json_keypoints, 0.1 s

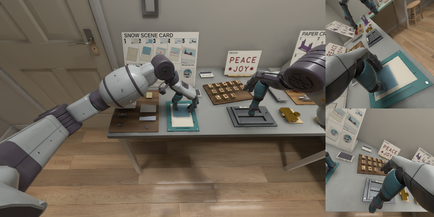R 680 -217 156, 0 0 -100, 100 0 0, 119, tips 21 -14 152, 30 130 154, 6 130 155. L 663 46 29, -1 3 -100, -29 96 3, 47, tips 21 -24 153, 34 -92 155, 9 -92 155. Base. Head 17 51. Camera 213 22 556, 61 18 -77, 29 -96 0
{"right": {"points": [679.8, -216.6, 276.3, 610.4, -216.6, 156.2, 749.4, -216.6, 156.3], "thumb": [21.3, -13.5, 151.9], "index": [30.0, 129.6, 153.6], "middle": [5.7, 130.2, 154.5]}, "left": {"points": [664.4, 42.5, 148.8, 653.0, 78.7, 30.0, 672.4, 14.1, 27.7], "thumb": [21.2, -24.2, 153.5], "index": [33.6, -91.9, 154.7], "middle": [9.2, -92.4, 154.6]}, "base": [0.0, 0.0, 0.000], "head": [0.291, 0.882]}

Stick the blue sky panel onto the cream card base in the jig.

{"left": {"points": [664.2, 43.0, 148.3, 653.0, 78.5, 29.4, 672.4, 14.2, 27.3], "thumb": [21.1, -24.5, 153.5], "index": [33.6, -92.3, 154.8], "middle": [9.2, -92.2, 154.8]}, "base": [-0.1, -0.1, 0.000]}
